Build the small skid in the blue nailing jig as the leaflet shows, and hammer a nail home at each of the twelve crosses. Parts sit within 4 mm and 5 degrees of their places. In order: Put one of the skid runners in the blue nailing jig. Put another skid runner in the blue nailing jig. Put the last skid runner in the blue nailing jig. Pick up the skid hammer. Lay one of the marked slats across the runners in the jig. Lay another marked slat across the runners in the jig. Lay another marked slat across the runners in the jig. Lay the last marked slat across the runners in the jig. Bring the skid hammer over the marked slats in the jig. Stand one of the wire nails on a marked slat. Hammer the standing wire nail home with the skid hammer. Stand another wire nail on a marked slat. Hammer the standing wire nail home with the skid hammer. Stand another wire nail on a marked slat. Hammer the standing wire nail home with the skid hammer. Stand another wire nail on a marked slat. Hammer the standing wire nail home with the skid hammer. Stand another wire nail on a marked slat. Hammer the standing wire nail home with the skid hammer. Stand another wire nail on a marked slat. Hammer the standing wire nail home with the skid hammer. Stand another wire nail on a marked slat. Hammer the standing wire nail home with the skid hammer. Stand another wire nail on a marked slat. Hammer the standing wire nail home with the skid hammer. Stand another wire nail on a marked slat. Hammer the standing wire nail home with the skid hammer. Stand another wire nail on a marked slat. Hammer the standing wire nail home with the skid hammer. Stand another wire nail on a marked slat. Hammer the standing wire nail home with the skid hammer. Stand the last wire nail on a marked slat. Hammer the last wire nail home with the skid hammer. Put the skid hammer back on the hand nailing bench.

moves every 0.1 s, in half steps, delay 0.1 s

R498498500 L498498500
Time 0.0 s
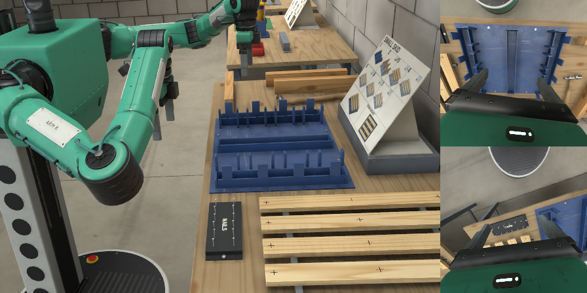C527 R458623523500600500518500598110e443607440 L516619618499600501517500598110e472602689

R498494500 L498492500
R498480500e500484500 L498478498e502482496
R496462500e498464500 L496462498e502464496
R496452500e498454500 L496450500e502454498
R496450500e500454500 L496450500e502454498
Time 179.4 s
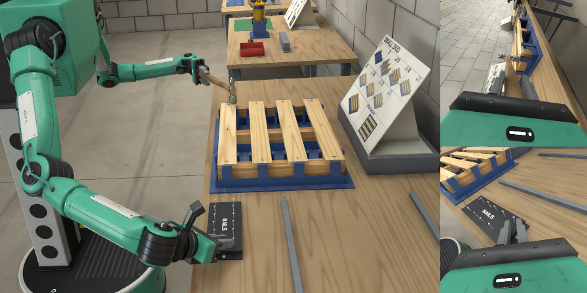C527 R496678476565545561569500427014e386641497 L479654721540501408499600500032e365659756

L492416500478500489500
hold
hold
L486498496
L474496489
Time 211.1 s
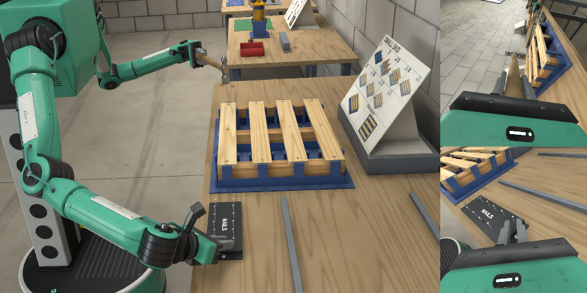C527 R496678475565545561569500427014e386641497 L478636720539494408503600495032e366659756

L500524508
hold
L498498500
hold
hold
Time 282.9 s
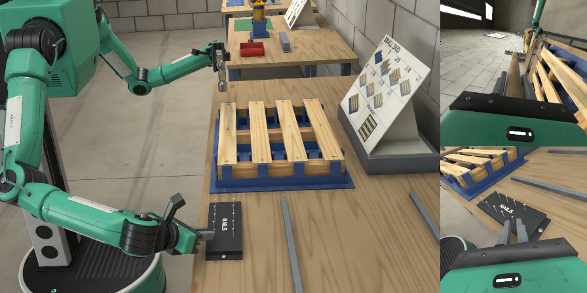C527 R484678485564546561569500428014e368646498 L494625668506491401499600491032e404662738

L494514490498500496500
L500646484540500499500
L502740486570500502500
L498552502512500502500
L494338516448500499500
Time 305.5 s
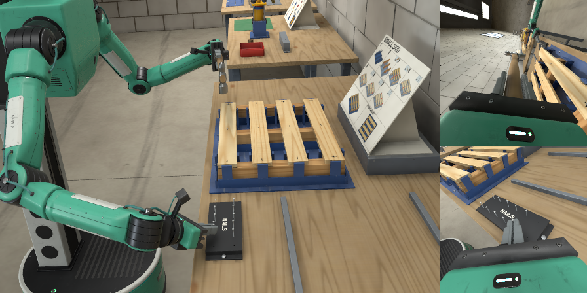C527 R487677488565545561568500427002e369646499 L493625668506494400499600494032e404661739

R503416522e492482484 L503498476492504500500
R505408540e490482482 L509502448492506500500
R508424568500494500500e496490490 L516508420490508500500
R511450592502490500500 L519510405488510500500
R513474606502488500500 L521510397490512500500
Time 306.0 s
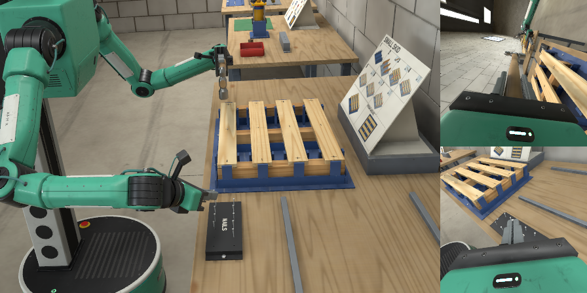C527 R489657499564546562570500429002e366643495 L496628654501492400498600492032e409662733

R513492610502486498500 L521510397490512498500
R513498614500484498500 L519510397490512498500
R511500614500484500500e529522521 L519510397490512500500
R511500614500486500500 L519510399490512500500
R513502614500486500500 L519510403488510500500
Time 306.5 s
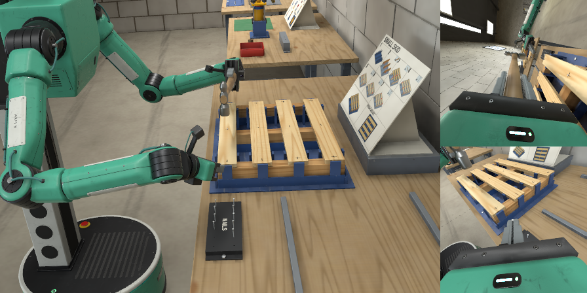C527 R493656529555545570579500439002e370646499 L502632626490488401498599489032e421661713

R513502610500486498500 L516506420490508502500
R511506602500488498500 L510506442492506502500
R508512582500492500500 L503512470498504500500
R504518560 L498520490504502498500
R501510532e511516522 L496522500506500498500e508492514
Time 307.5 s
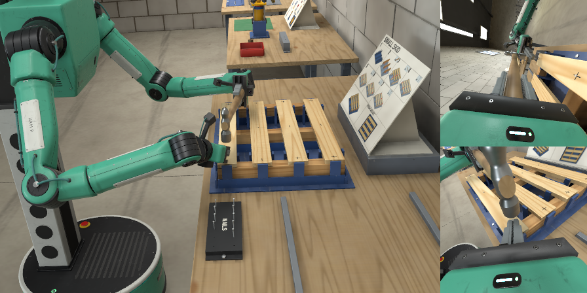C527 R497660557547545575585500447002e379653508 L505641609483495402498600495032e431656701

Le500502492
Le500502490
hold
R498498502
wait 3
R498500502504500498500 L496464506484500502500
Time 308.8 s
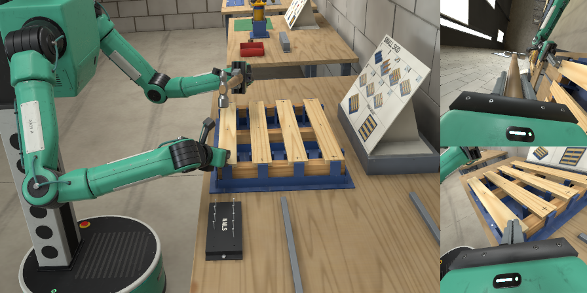C527 R498662557549540577585500447002e378655510 L505622612484474405494597475032e429657698

R498518502 L498458508484500502500
R498518502
R498512502 L498496502494500500500
hold
R496500502
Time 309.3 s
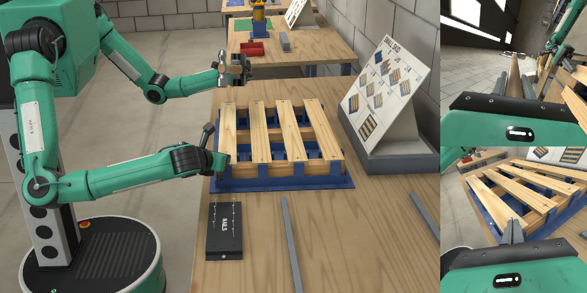C527 R498665557549540577585499447002e378656511 L505616613484467407493595468032e429657696

R496498502 L498494502
hold
R498496504
hold
hold
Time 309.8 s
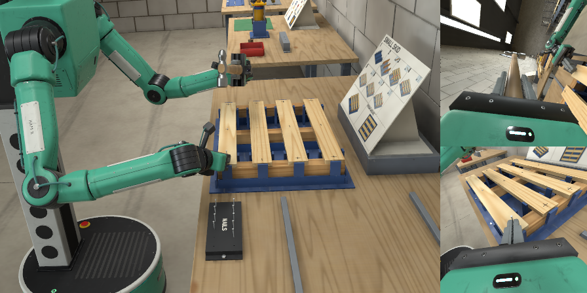C527 R498665557549541577585500447002e378656511 L505616613485467407493595468032e429657696

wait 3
R496496500 L496492504
hold
L498494504
hold
hold
L494490490
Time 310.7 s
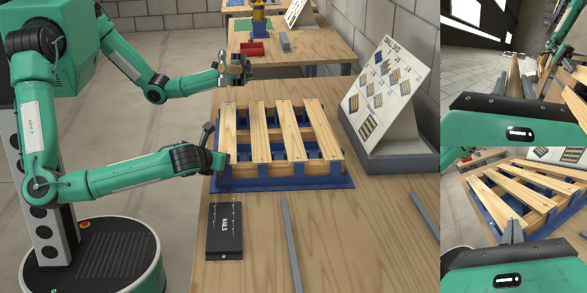C527 R497665557549541577585500447002e378656510 L505616614485467407493595468032e429657697

L491514478500500500500
L493646474542500493500
L498740486572500488500
R500498504 L502554514514500498500
L503298534432500510500e503498464
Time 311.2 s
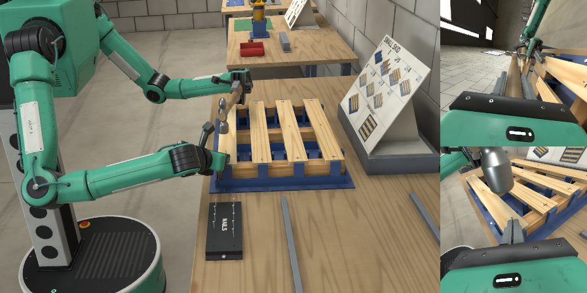C527 R497665557549541577585500447002e378656510 L504644609484498401497600498032e429657701

L497292528430500510500e503498460
L494416516e499502472
L498492506e498504484
Le500500488
hold
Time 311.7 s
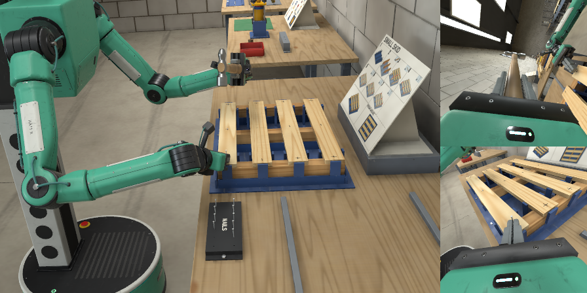C527 R497665557549541577585500447002e378656511 L505615613485467407493594468032e429657697

hold
L496498500
L498528494504500498500
L497656476544500491500
L497740470572500488500
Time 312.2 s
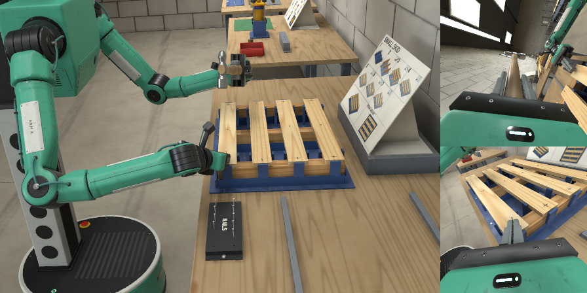C527 R497664557549541577585500447002e378656511 L505618612484470406493595471032e429657697

L498554498512500500500
L501296530432500510500
R498496500500500500500 L497292530434500508500
L494418516468500505500
hold
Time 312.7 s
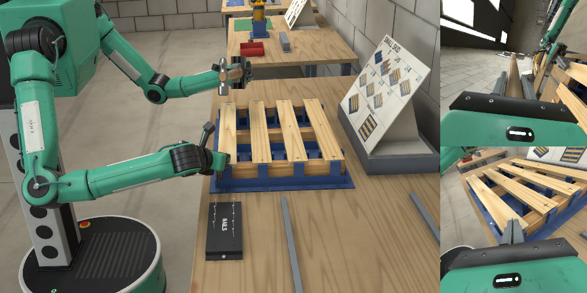C527 R497665557548541577585500447002e378656511 L505617613484470406494595471032e429657696

R498496502 L500496504
hold
hold
R498496502500500500515 L496498500
R498496502500500500512 L496504498496500500500
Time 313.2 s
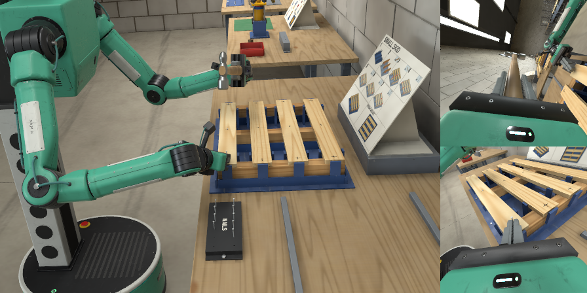C527 R497665557548541577585500447002e378656511 L505617613484468406493595469032e429657695

L494506496498500500500
R496496498 L494506496500500500500
R486488482 L494504496
R475478461 L494504496498500498500
R472476435500502500500 L494504494
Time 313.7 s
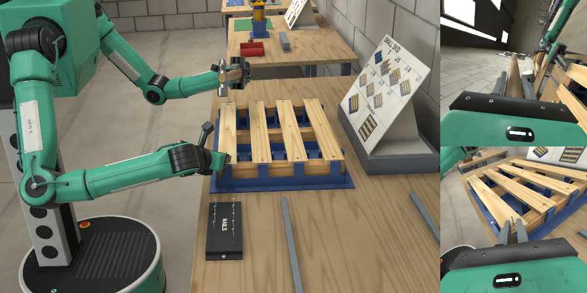C527 R496663554548541577585500447014e377655509 L504620611484472405494596473032e428657696

R478482415498506500500 L494504494498500500500
R489498404498508500500e485484480 L494506496498500500500
R501512400498510500500e498490488 L496530498506500498500
R509518398498512502500e506488488 L498658494546500493500e505496546
R509518398498514502500e510486486 L496744498572500488500e508492558
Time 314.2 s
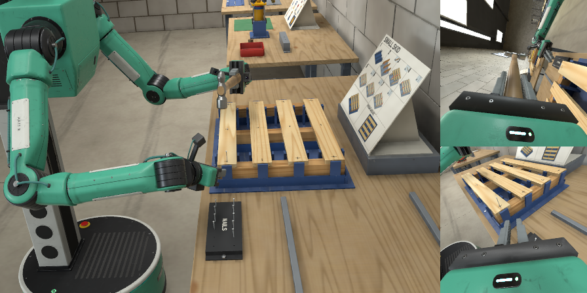C527 R493663529553542573581500441014e371650503 L503628609484482403497598482032e428657697

R509518398498512502500e512486488 L498556506512500498500e500498512
R507516398496512502500e518484488 L498336506448500509500e499502460
R507518396498512502500 L496464498496500500500e508496498
R507518398498512500500 L494662502552500491500e509492532
R509524404496512502500 L498560508516500500500e502500510
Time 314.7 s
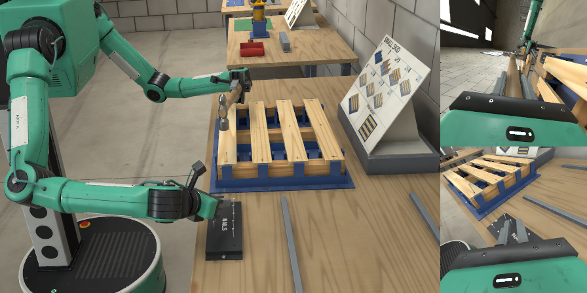C527 R495668501561543567574501433014e374646499 L503644608484498401499600498033e429657701

R508528416496512502500 L502340506454500507500e505498466
R502538442 L496468498500500500500e508494498
R497540474498504500500 L494662500554500491500e509490530
R500528498 L498560508518500500500e502498510
L500318506450500507500e507498462
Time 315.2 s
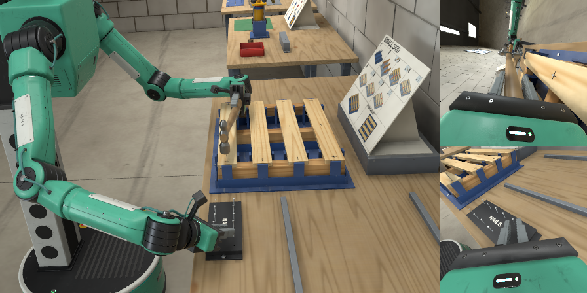C527 R497678485565545562569500428014e381644499 L503653609484507402500600507040e429656704

L496316500454500507500e509496464
L494412502e507496480
L498494506498500502500e500502492
hold
R498496502
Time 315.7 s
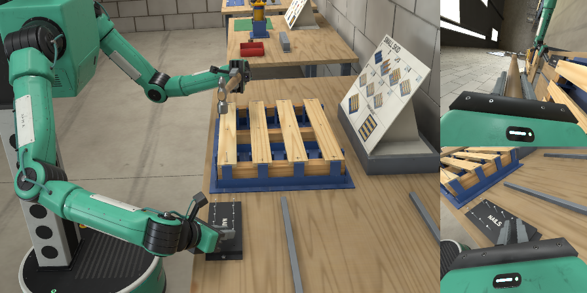C527 R497678485565545561569500428014e381645499 L504625609484484403496599484032e430656699

L494492502492500500500
L490484506486500500500
L486502510490500498500
L492636502534500493500
L498738500568500490500
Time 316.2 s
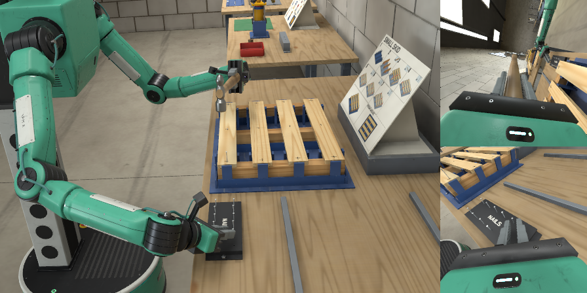C527 R497678485565545561569500428014e381644499 L502628610484485403498599485032e428657699

L500558504514500500500
L498340506450500507500e501500468
L498464498496500500500
L498660500554500493500
L500556506518500500500
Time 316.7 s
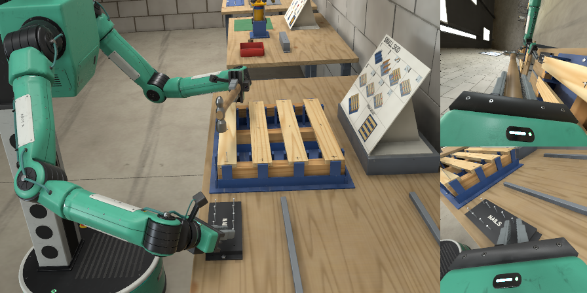C527 R497678485565545561569500428014e381644499 L502644609483500401500600500032e428657701

L500340506454500507500
L498470496500500500500e510492504
L498664498556500490500
L500556508518500500500
L500318508450500507500
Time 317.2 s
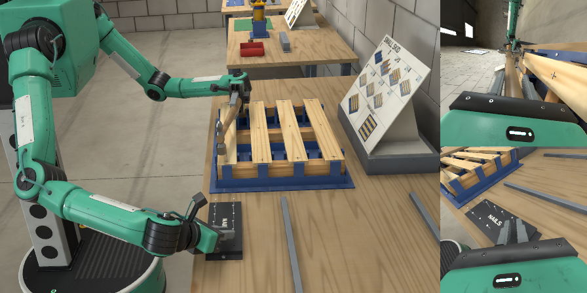C527 R497678485565545561569500427014e381644499 L503652609483510402501600509040e429657704

L496318504454500507500
L494414504
hold
L500498504496500500500
hold
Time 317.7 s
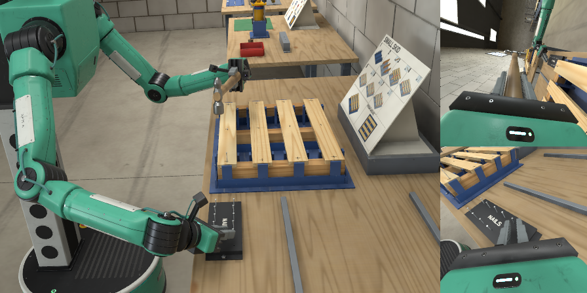C527 R497678485565545561569500428014e381644499 L503624609484485402497599486032e430657700

L498494502492500502500
L502488504488500504500
L508510506490500504500
L506642500534500495500
L498738500570498488500e503494546
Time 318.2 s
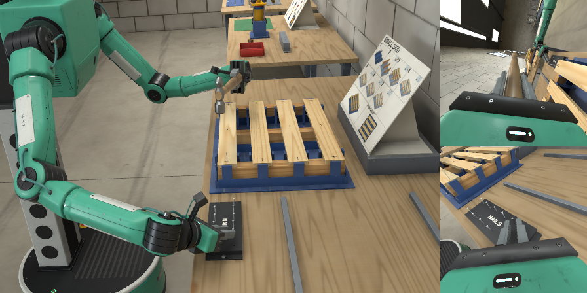C527 R497678485565545561569500428014e381644499 L504628609483486402496599486032e430656698

L496556504518498498500e502498518
L498338506452500509500e505498472
L496466496500500500500e510494500
L494658498554500489500
L496556506516500500500
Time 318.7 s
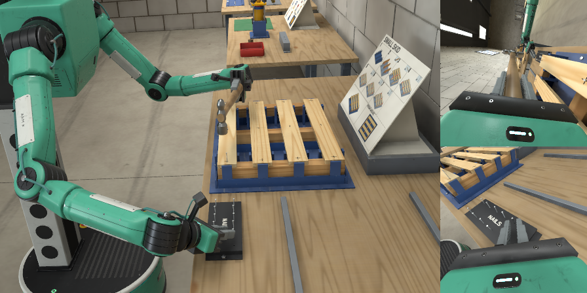C527 R497678485565545561569500427014e381644499 L504645608484504401500600505032e430656702

L500344508456502509500
L496472500502500500500
L494662498556500488500e509490532
L496558506516500500500e502498516
L502320510446500511500e503500466
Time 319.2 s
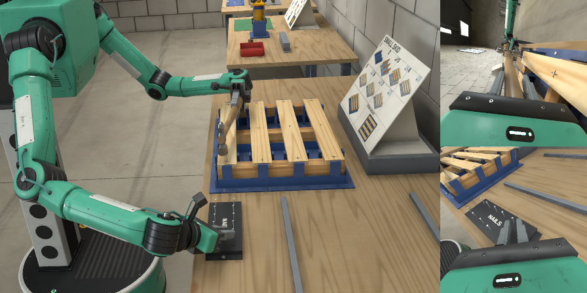C527 R497678485565545561569500427014e381644499 L504652608484513402501599513042e430656704

L498316504452500509500e505496464
L494414504478500503500e505496480
Le500502494
L500498504494500500500
hold
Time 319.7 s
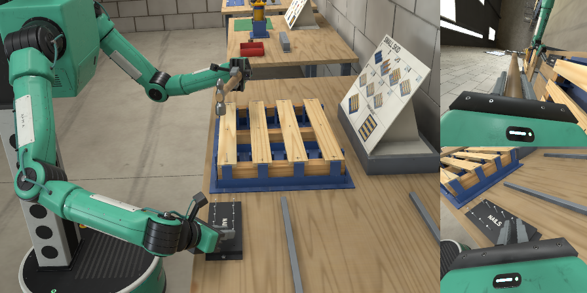C527 R497678485565545561569500428014e381645499 L504624609484487402496599487032e431656700

hold
L496494502
L496518502500500498500
L496650498540500491500
L496742500570500486500e501496540
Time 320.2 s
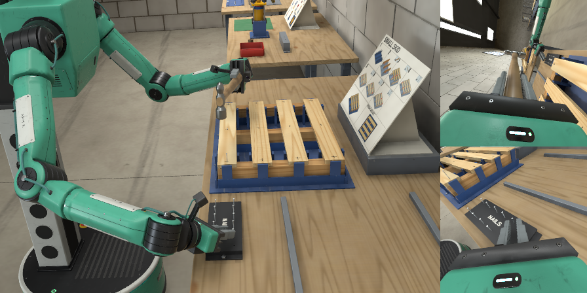C527 R497678485565545561569500428014e381644499 L504630609484492402498600492032e431656700

L498554506514500498500e500498512
L498344506460500509500e503500474
L496464498504500500500e510492502
L494658498558500488500e509488532
L498556508518500500500e500498512
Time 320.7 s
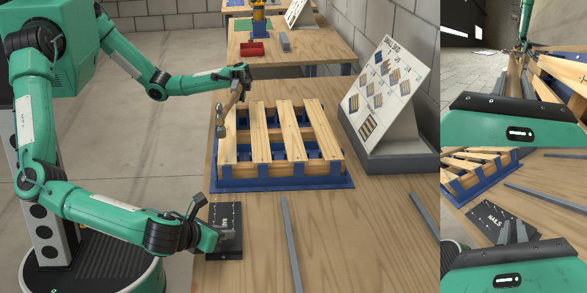C527 R497678485565545561569500428014e381644499 L503645608483508402501600508032e431656702

L502344510454500509500e501500472
L498466502496500500500e506496500
L494660498552500491500e505494526
L498554506514500500500e498500508
L500336508446500507500e499502468
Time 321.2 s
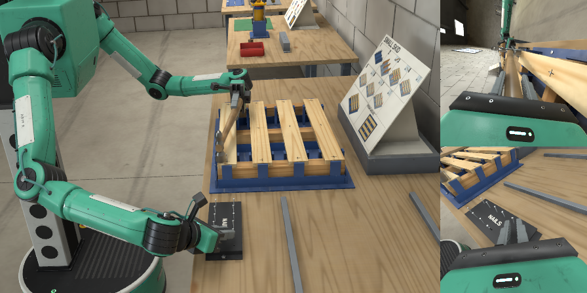C527 R497678485565545561569500427014e381645499 L503653608484517403502599517038e431655705

L496466502492500500500e504496498
L494662500550500491500e505494524
L498556506514500500500e500500508
L500310508442500510500e503500462
L496310506446500509500
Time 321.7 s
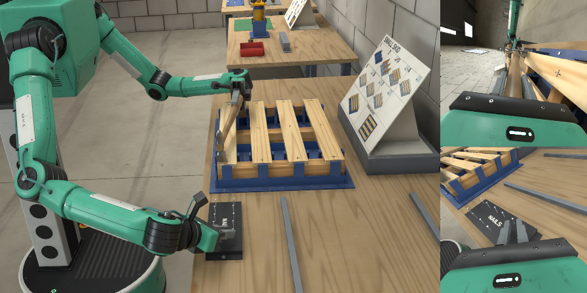C527 R497678485565545561569500428014e381644499 L504643609484504401500600504035e430656704

L494416504
L498494504
L502496504494500500500
hold
hold
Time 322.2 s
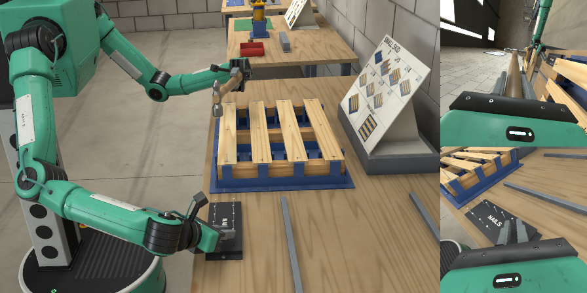C527 R497678485565545561569500428014e381644499 L504625609484487402497599487032e431655700

L510496500494500504500
L524522497500502504500
L514652496540500493500
L496742502570498484500
L494554506512498498500e496504512
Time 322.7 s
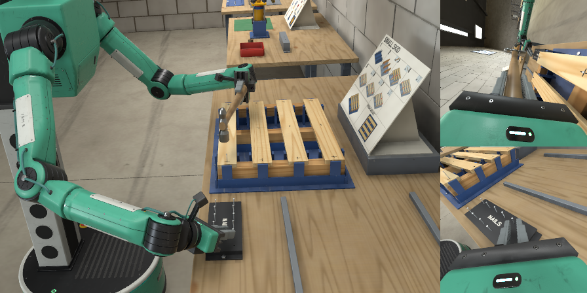C527 R497678485565545561569500428014e381644499 L507647608484509402500600509033e433653701

L498344504456500511500
L496464498502502500500
L488660502556500486500
L494556508516500500500
L504318508448500511500e507496468
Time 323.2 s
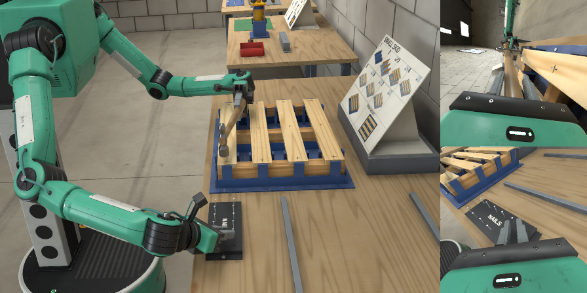C527 R497678485565545561569500428014e381644499 L506654608484513402502599513043e432655703

L502310502452500509500e513490470
L498410502476500505500e508494484
L496494506
hold
L498496504494500500500
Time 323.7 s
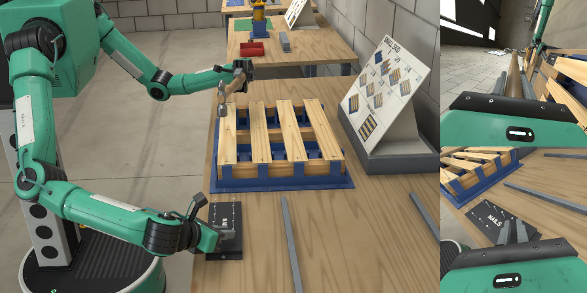C527 R497678485565545561569500428014e381645499 L507625609484487402496599487032e433654699

L498494502492500500500
L496518502498500498500
L492650500538500489500
L488742502568500484500
L494552504512500500500
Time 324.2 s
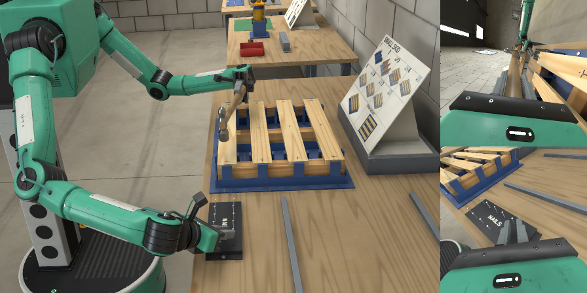C527 R497678485565545561569500428014e381644499 L506647608484508402501600508033e432655701

L500342502456500513500e509494478
L498462498502500500500e516486512
L490656504556500486500e509490536
L494554510516500498500e500500510
L504340508454500509500e507496470
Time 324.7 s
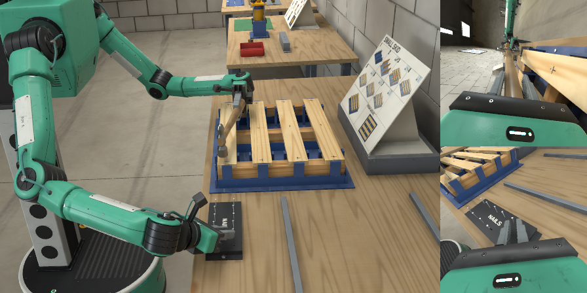C527 R497678485565545561569500428014e381644499 L505654609484512402502599512041e431655704

L498468498500500500500e510492500
L488660500554500489500e505494528
L494556508514500500500e498502510
L504316508448500511500e507498464
L502314504454500509500
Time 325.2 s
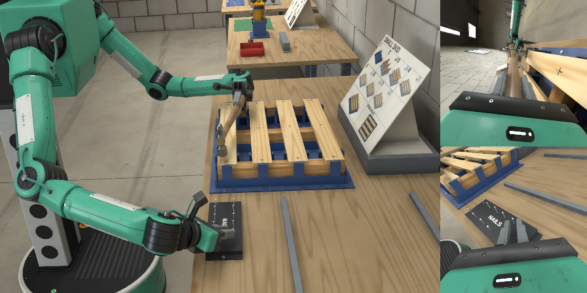C527 R497678485565545561569500428014e381644499 L505643609484501401500600501035e431655703

L496412504
hold
hold
L491504522496496502500
L479510545496488502500
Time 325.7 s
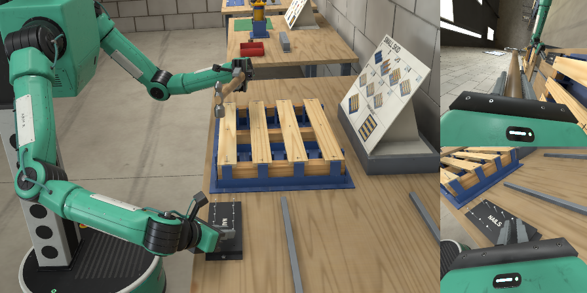C527 R497678485565545561569500428014e381644499 L506625610484488402497599489032e432654700

L468516571496482502500
L462520585498480500500
L460524589498480500500
L460524589498480502500
L460524589498480502500
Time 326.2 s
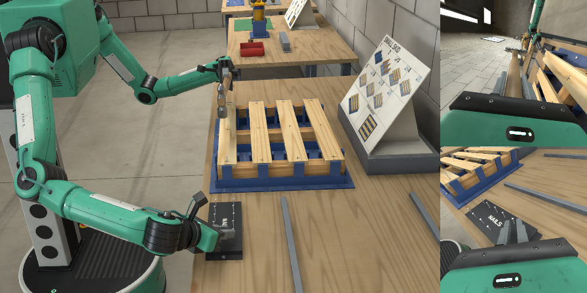C527 R497678485565545561569500428014e381644499 L497632630503492400499600492032e416664716

L460524589498478500500
L460524589498478500500
L460524589500478500500
L460524589500480500500
L460524589498480500500
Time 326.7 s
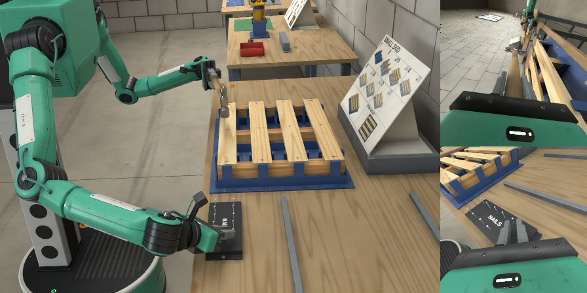C527 R497678485565545561569500428014e381644499 L487639654525497403499600497032e391669732

L462526587498478498500
L464530583498480498500
L472540565498486500500
L481550541496490500500
L491550520
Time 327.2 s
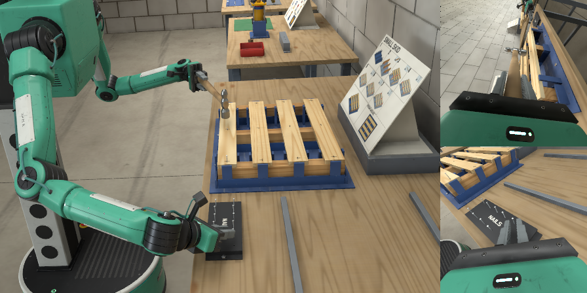C527 R497678485565545561569500428014e381644499 L478649674542501409498600500032e367668741

L496540506
L504522502490500506500
L508510502489500520500
L510502506491500528500
L512502506489500530500
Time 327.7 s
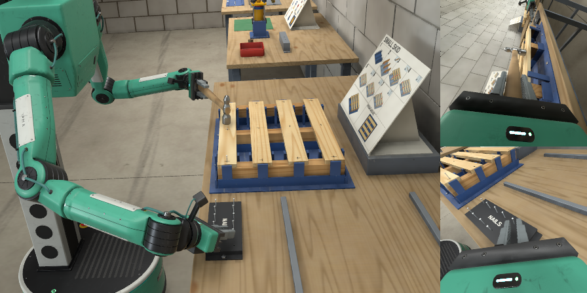C527 R497678485565545561569500428014e381644499 L479657676543498410489599493032e364669738

L512502508489502532500
L512502508489502532500
L512502508487500532500
L512504508487500534500
L514504508487500536500
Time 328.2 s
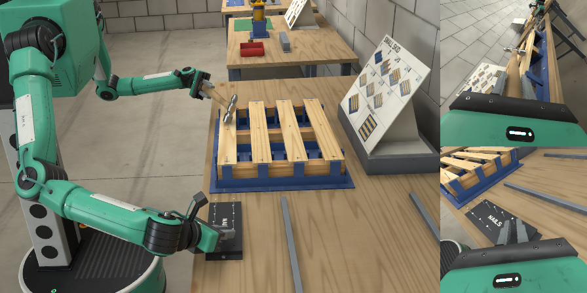C527 R497678485565545561569500428014e381644499 L483658678543501410460590481032e368667742

L512506508487502536500
L512506508487502534500
L512508506487500534500
L510508506487500534500
L510510506485500534500
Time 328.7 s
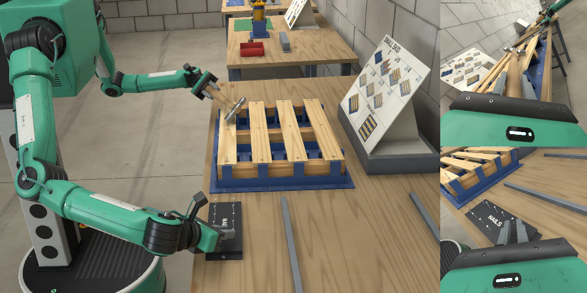C527 R497678485565545561569500428014e381644499 L487660679541503409432568471032e373665747

L510510506485500534500
L510510506487500534500
L508512506487500534500
L506512506485500534500
L506514504485500534500
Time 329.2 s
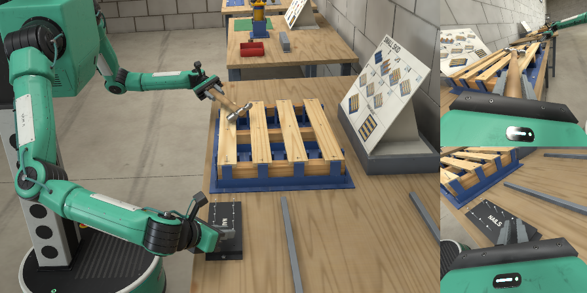C527 R497678485565545561569500428014e381644499 L490664680540504408414537465032e377663749

L506514504487500534500
L504514504487500534500
L502512504487502534500
L502514504487502530500
L500514502489500524500
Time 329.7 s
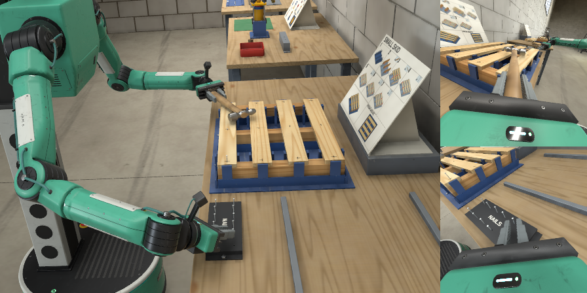C527 R497678485565545561569500427014e381644499 L491667681537505407407502463032e380661752

L500508502492500514500
hold
hold
L498504500500498498528
hold
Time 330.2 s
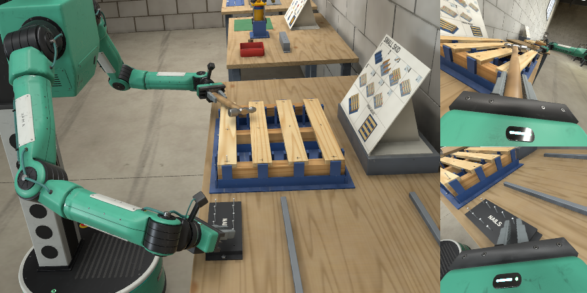C527 R497678485565545561569500428014e381644499 L492668681537505407407492463032e381660753

L498504500498500498500
hold
hold
L498498502
L498496506
L493480520
